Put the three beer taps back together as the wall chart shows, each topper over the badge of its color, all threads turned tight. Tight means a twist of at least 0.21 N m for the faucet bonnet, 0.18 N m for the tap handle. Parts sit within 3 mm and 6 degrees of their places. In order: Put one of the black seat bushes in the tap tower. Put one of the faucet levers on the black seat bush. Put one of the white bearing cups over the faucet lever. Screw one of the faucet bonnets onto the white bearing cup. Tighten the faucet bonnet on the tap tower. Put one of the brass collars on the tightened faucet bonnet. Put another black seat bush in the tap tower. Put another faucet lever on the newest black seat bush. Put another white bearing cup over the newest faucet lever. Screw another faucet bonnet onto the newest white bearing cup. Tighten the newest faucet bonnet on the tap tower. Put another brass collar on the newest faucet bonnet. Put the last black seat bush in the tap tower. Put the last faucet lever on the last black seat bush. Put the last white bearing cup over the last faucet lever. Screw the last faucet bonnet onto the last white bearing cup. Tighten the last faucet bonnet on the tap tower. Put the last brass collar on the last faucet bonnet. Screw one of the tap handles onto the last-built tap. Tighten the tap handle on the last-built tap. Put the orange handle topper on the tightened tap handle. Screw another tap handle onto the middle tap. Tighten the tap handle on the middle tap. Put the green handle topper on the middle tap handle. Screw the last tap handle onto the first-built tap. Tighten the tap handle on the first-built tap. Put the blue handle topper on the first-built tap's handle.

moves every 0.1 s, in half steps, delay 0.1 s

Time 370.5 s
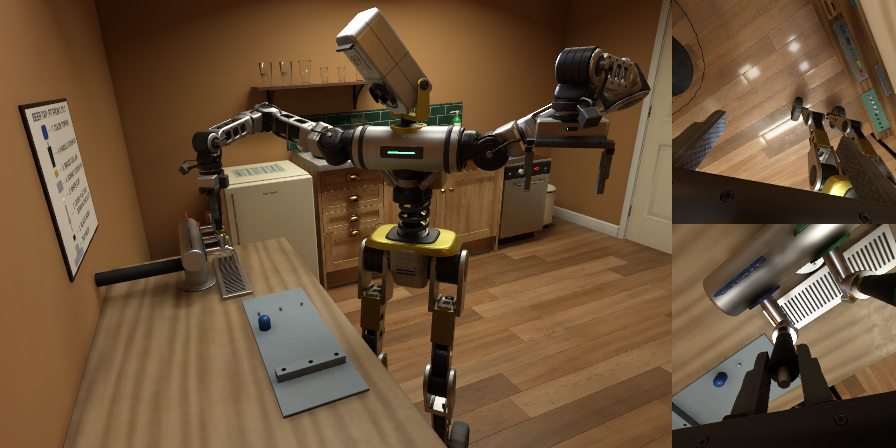C520 R405599549500600500514500599026e437535613 L602559445500600500409500541110e653517494

R500502500500610500500
R500502500501612498500
R500502500500612500500
R500502500500614500500
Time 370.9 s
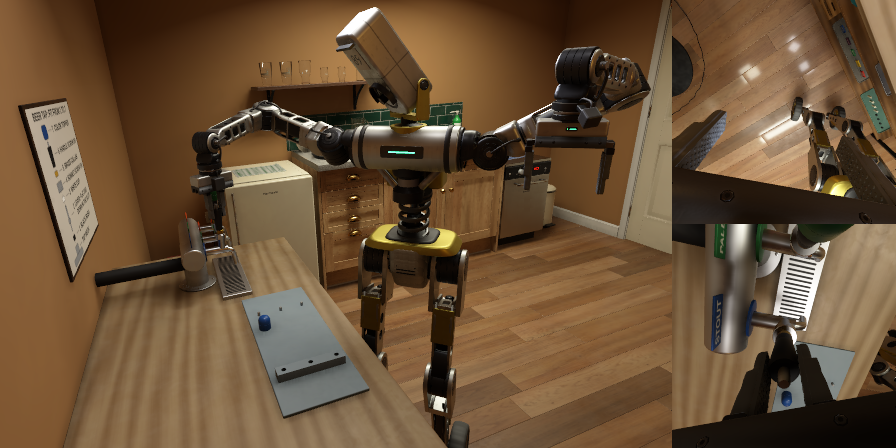C520 R405599549500600500583500555026e438532613 L602560445500600500409500541110e653517494

R500502500500614500500
R500500500500612500500
R500500500500612500500e501492496
R500500500500614500500
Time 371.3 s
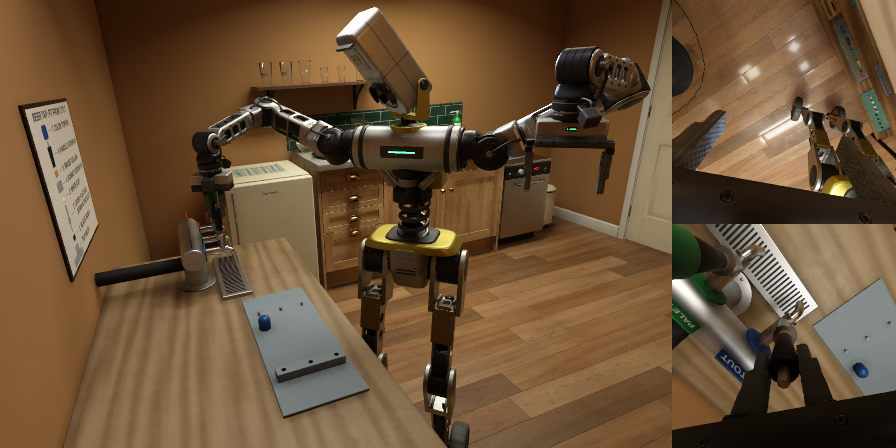C520 R405599549500600500596500473026e438530612 L602560445500600500409500541110e653517494

R500500500498614499500
R500500500500612500500
R501502498500612500500
R500502500500612500500e501490496
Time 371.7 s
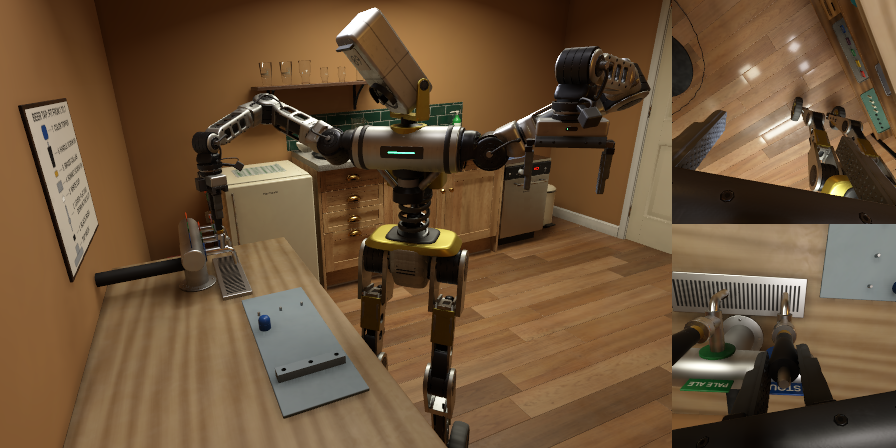C520 R405599549500600500543500409026e439526610 L602560445500600500409500541110e653517494

R500502500500612500500
R500502500500614500500
R500502500500614500500
R500502500500612500500
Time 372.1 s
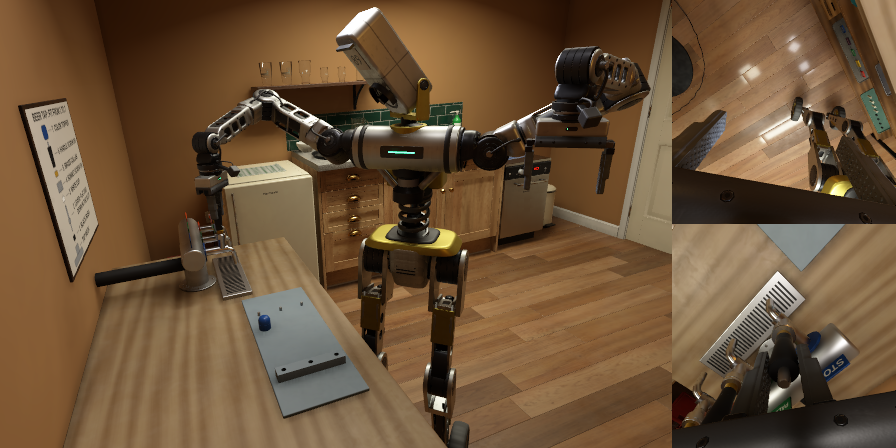C520 R405599549500600500459500409026e439523609 L602560445500600500409500541110e653517494

R500502500500612500500
R500502500500614500500
R500502500500614500500
R500500500500608500500
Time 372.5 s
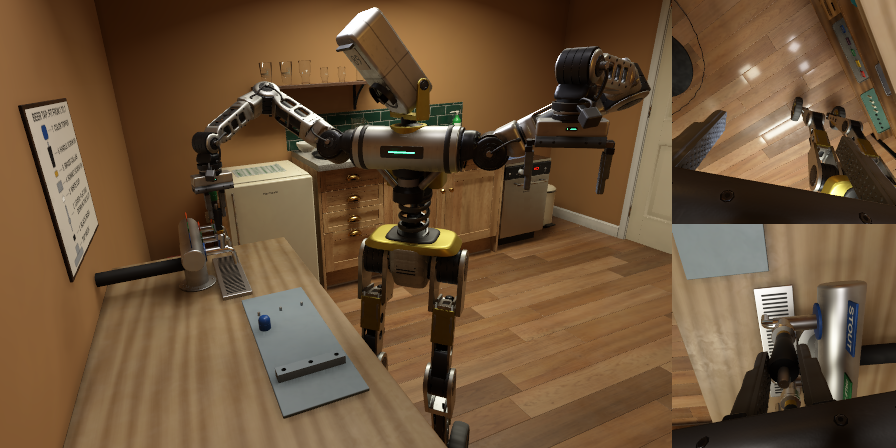C520 R405599549500600500404500471026e441517606 L602560445500600500409500541110e653517494

R500500500500580500500e504484489
R500500500500550500500
R500500500500526500500
hold
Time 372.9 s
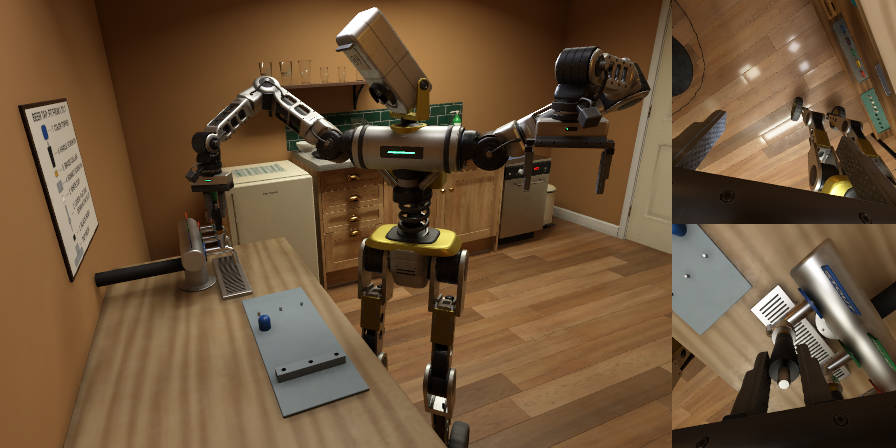C520 R405599549500600500401500512026e442514604 L602560445500600500409500541110e653517494

hold
R500500500500502500511
hold
hold
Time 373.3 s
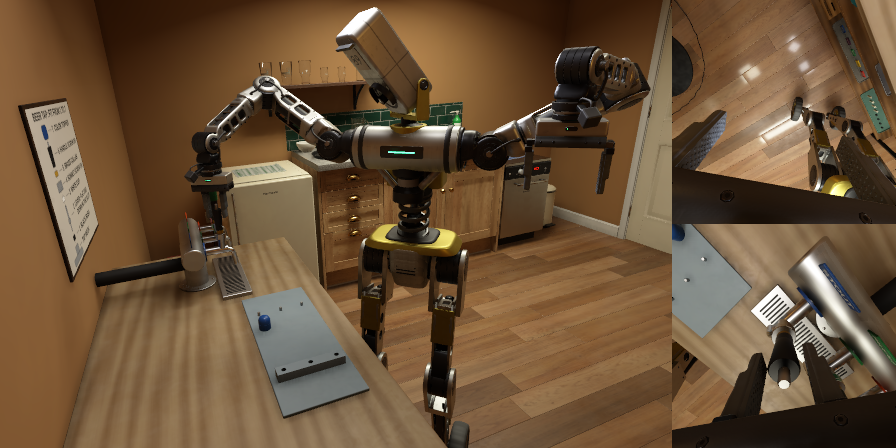C520 R405599549500600500401500514037e442514604 L602560445500600500409500541110e653517494

hold
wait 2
R500486500500452500500
R500468500500404500500
R501440498500390500500
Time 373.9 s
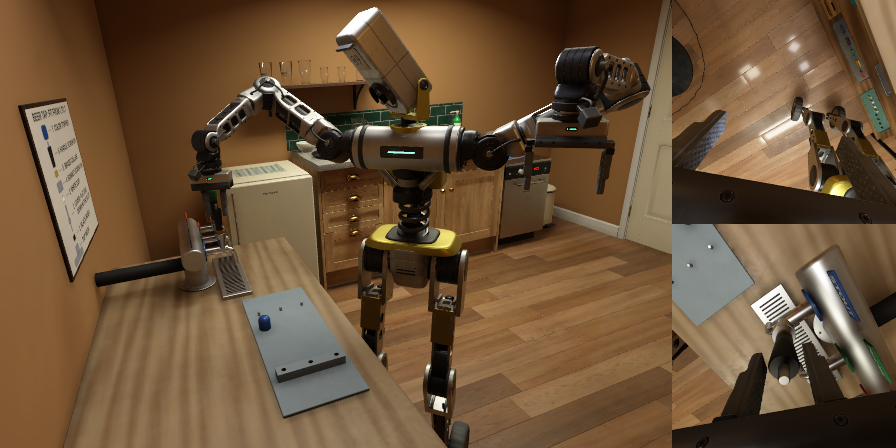C520 R405597549500600500401500489037e442515605 L602560445500600500409500541110e653517494

R507424494500388500500
R538450473500386500500
R569492453500388500503e485530505
R576536439500388500500
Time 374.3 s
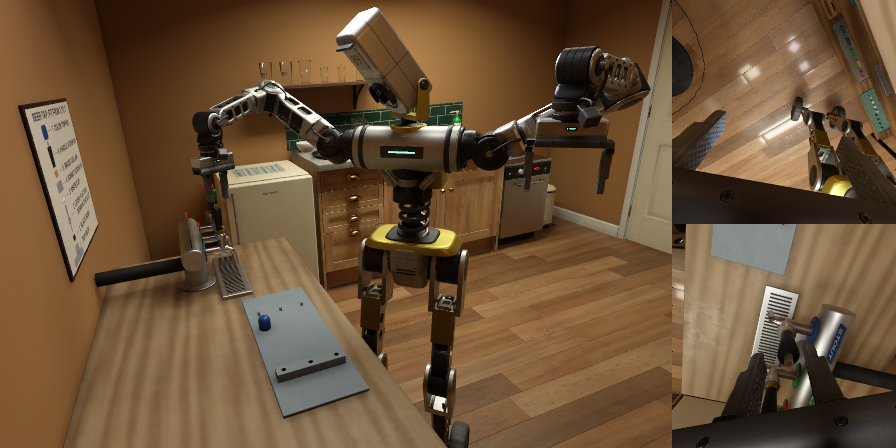C520 R413585544500600500452500412040e442519609 L602560445500600500409500541110e653517494

R571566435500388500500
R564582432500388500500
R557582434500392500503
R542568445498414499500
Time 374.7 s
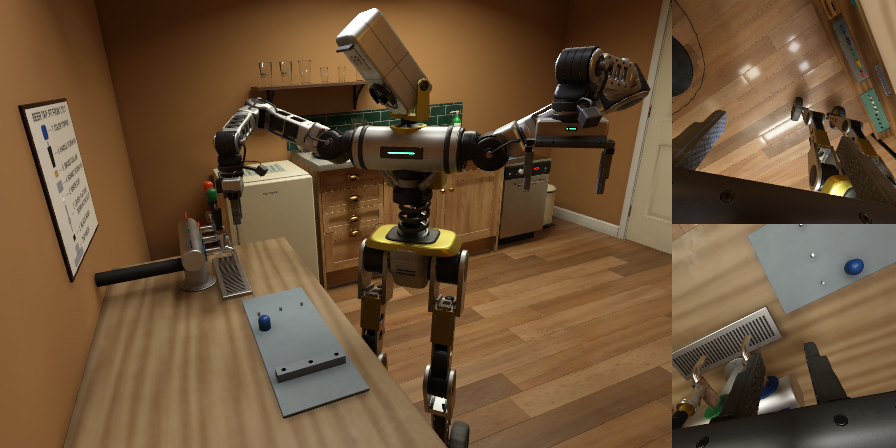C520 R427602529499600501535501406043e429536600 L602560445500600500409500541110e653517494

R528552459498436499500
R524544464500444500500e478644466
R523548462500440500500e491632456
R527564444500420500500e499618440
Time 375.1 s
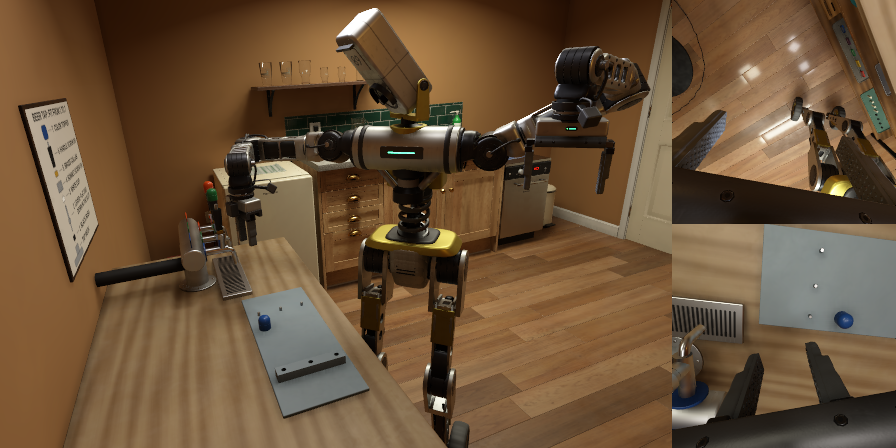C520 R433612520500600500574500433043e424564592 L602559445500600500409500541110e653517494

R536582432500408500500e509610424
R536588421500438500500
R529588421500478500500
R523582427
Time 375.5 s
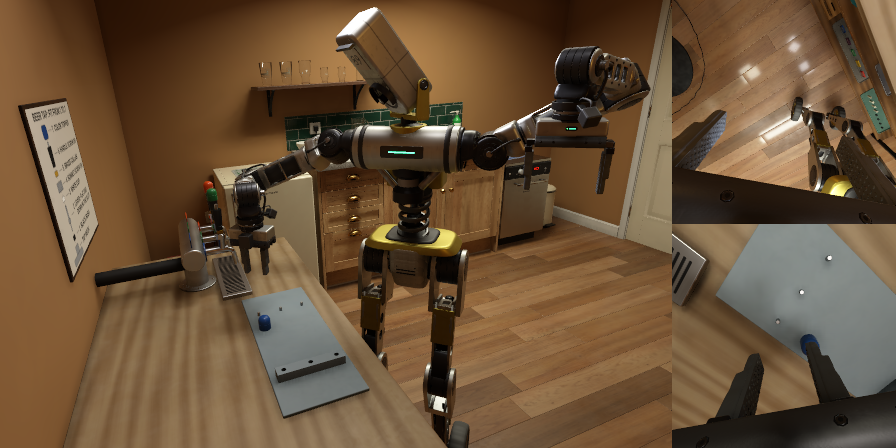C520 R440631504500600501596500473043e428587574 L602560445500600500409500541110e653517494

R517570438
R510548455
R504528472
R500514487
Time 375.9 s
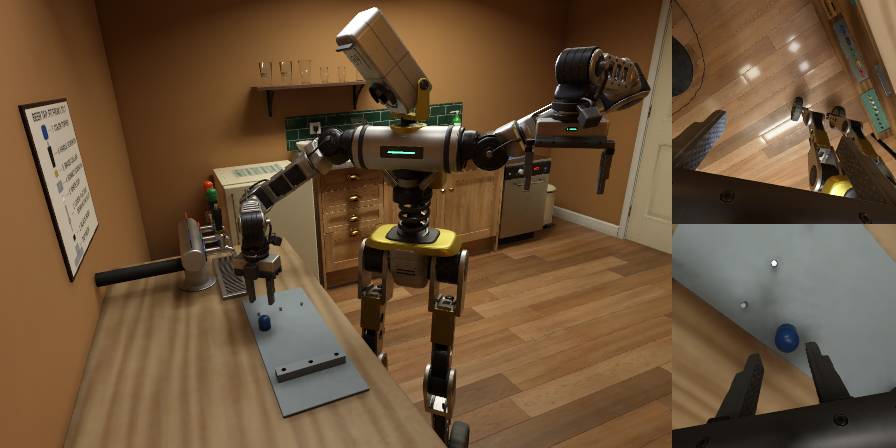C520 R443642494500600500596500472043e432594565 L602560445500600500409500541110e653517494

hold
hold
hold
hold
R500520500
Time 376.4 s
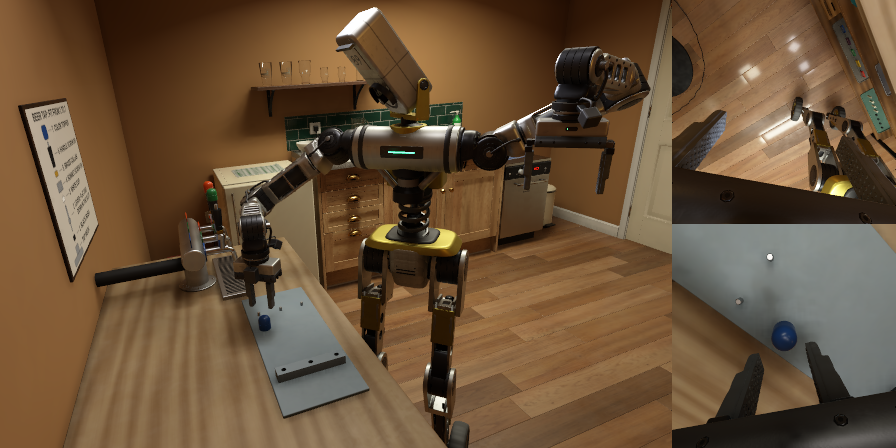C520 R443643494500600500596500472043e432594565 L602560445500600500409500541110e653517494

R502540501
R502554501
R500556500
R500550500
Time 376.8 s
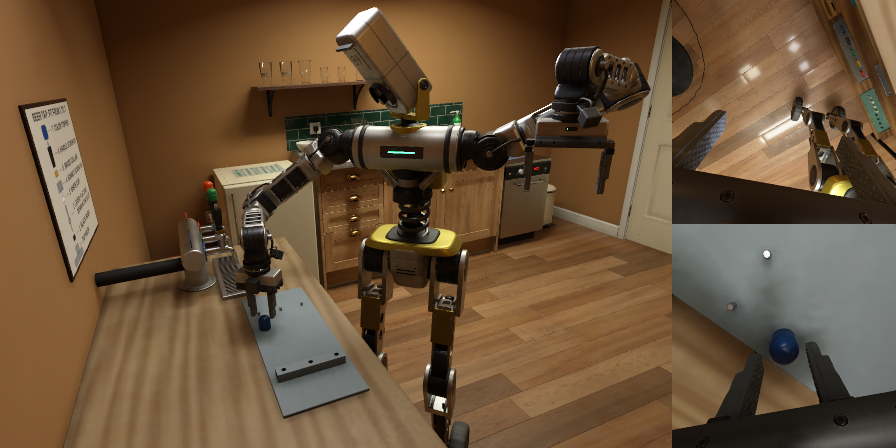C520 R443654494500600500596500472043e434598565 L602560445500600500409500541110e653517494

R500538500
R499522502
hold
hold
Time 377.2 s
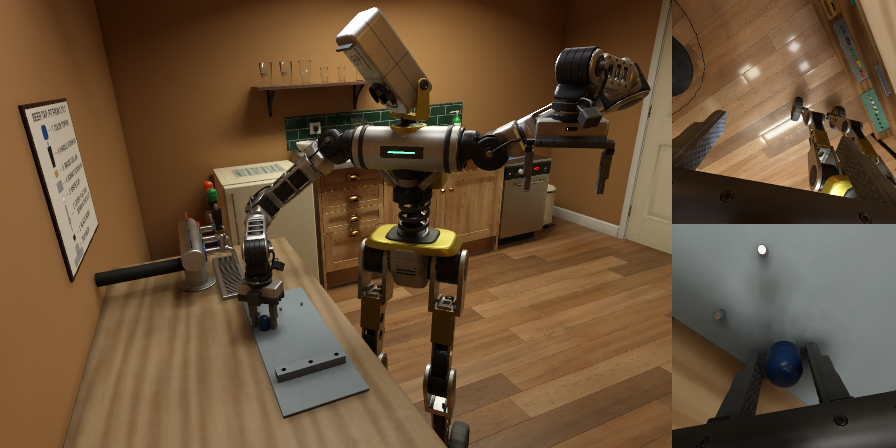C520 R443659494500600500596500472043e436599565 L602560445500600500409500541110e653517494

hold
R500498500500500500460
R500498500500500500460
R501500498500500500464
hold
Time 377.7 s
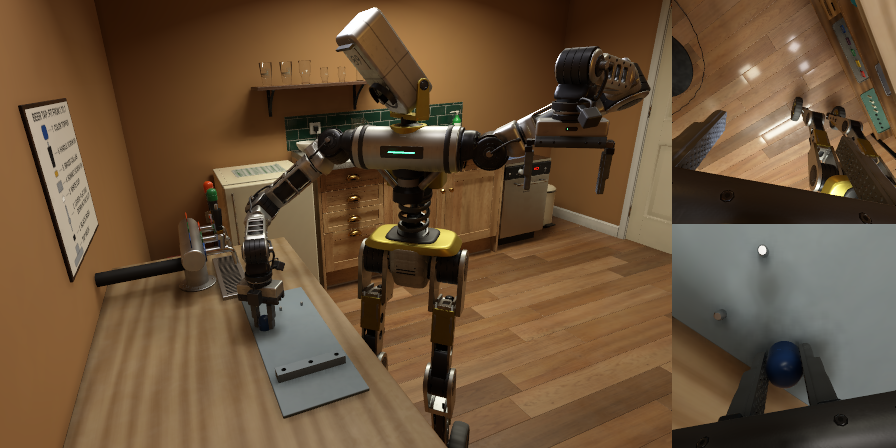C520 R443659494500600500596500472031e436599565 L602560445500600500409500541110e653517494

R500500500
hold
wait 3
R500486504500478500500
R498468510500456500500
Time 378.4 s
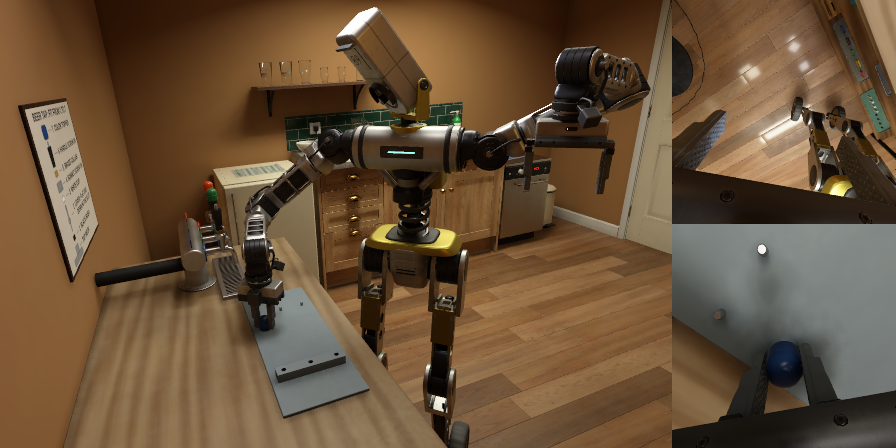C520 R443658494500600500598500479031e435598566 L602560445500600500409500541110e653517494

R496444522500450500500
R493424536500450500500
R488406549500448500500
R485396558501448498500
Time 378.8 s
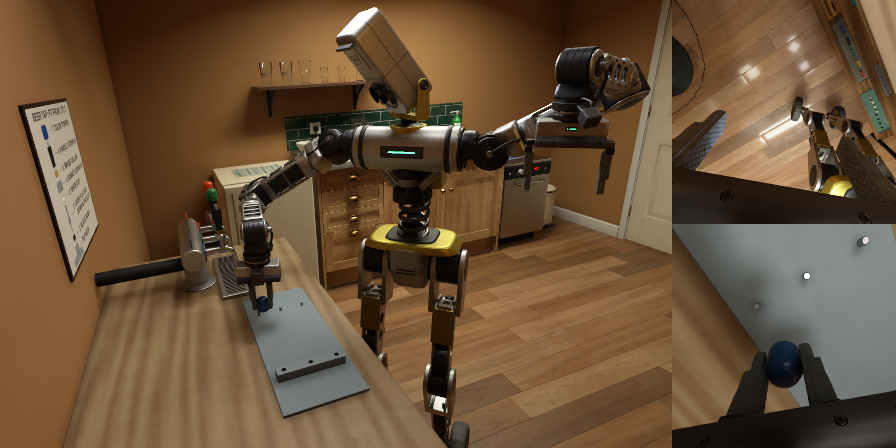C520 R441642501499600499598501518031e428588573 L602560445500600500409500541110e653517494

R481394561501450498500
R477396562501450498500
R472398564502448501500
R467400565502448501500
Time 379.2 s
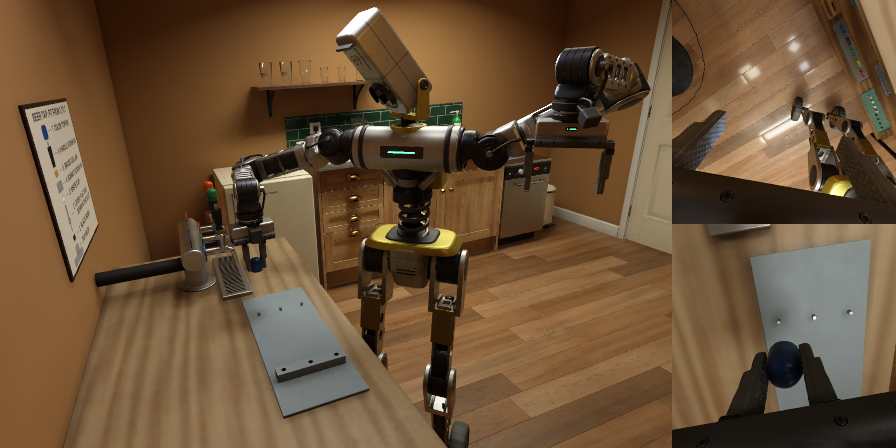C520 R436619515499600499584501554031e424568586 L602560445500600500409500541110e653517494

R463402565501450498500
R458404566501450498500
R454408566500448500500
R447412568500448500500
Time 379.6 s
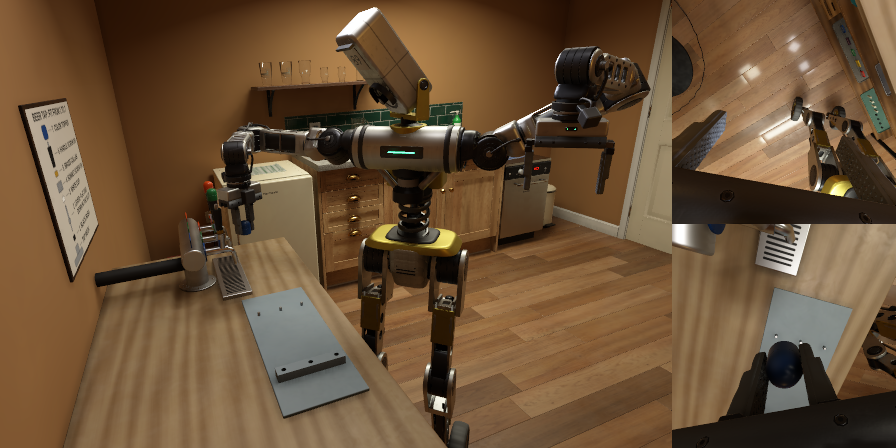C520 R428600528500600500561500579031e426549598 L602560445500600500409500541110e653517494

R438420569500450500500
R430428568500448500500
R428448563502448501500
R431470553502448501500
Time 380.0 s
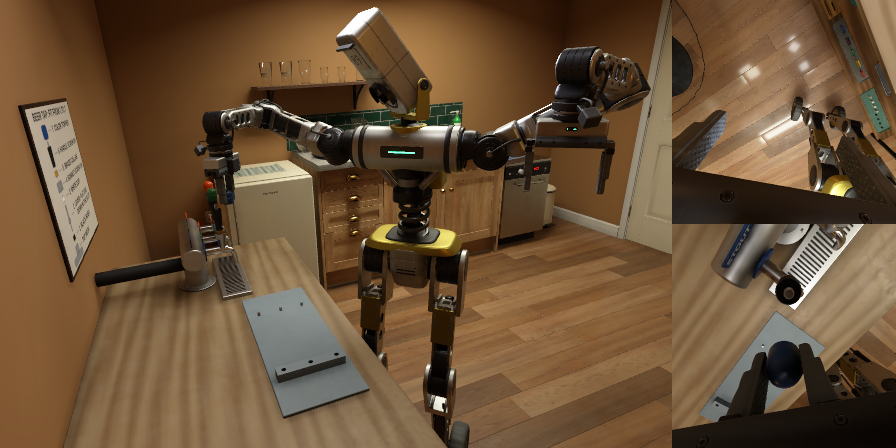C520 R412582544500600499522501598031e438531612 L602560445500600500409500541110e653517494

R449494534502448501500
R471510519502452501500
R489510507502470501500
R496504500499488502500
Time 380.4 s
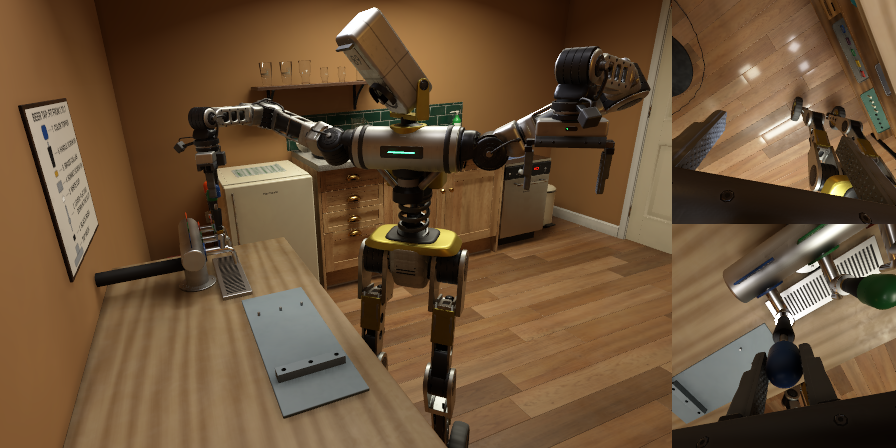C520 R405582550500600500490500599031e438532613 L602560445500600500409500541110e653517494

hold
R500500500500500500500
R502502501
R501512498
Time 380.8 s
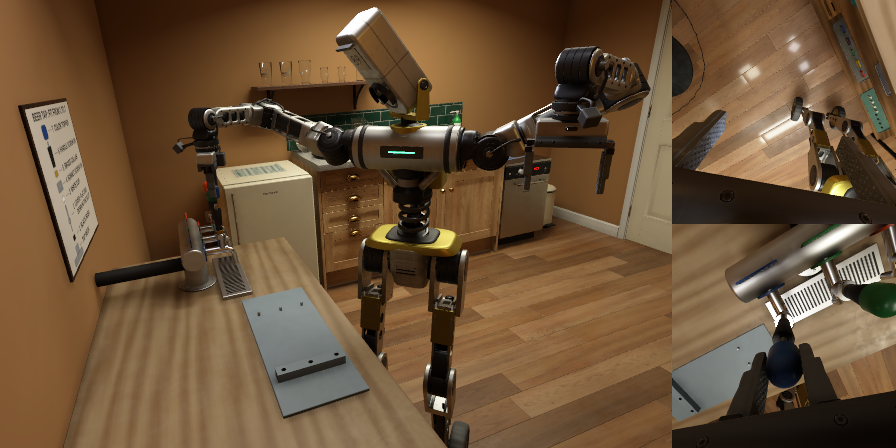C520 R405582550500600500488500599031e438532613 L602560445500600500409500541110e653517494

R499522497
R498530499
R500532500
R500528500
